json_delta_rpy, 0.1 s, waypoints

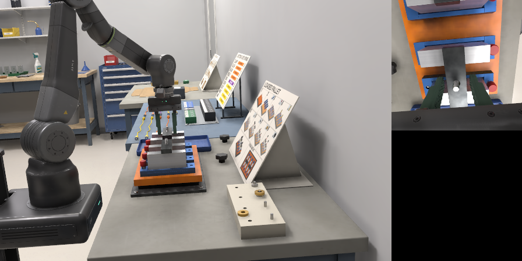R 395 236 127, 1 0 -100, -100 0 -1, 42. Base. Camera 449 -1183 454, 3 97 -23, 100 -4 -6

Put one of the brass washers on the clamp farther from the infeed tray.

{"arm": {"position": {"x": 6.8, "y": -19.1, "z": 29.3}, "rotation": {"roll": -0.3, "pitch": 0.3, "yaw": 0.0}}, "base": {"forward": 0.1, "left": 0.0, "turn_left": 0.0}}
